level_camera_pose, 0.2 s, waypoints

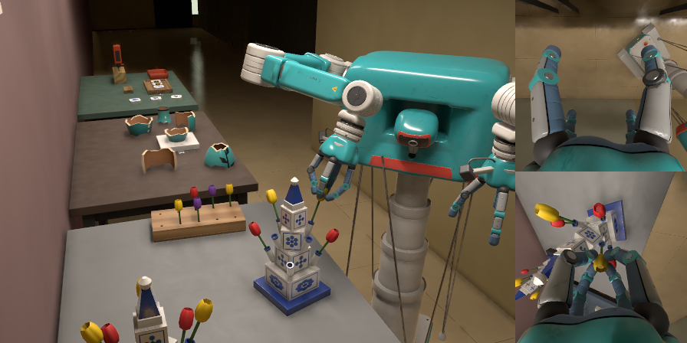R 139 454 926, -37 90 -21, 86 24 -45, 17, tips 0 -16 123, 15 0 123, 0 15 123, -14 0 123. L 432 430 763, 0 100 0, -89 0 45, 126, tips 0 73 123, 73 0 123, 0 -73 123, -73 0 123. Base. Camera 679, 0 40 92, 100 0 0
R535613481463590479586524455017t500500500i500500500m500500500r500500500 L608608441500600500411500545126t500500500i500500500m500500500r500500500 B500500500

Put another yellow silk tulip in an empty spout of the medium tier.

R534616481463590478586524455002t500503499i496500499m501496498r504500499 L608607441
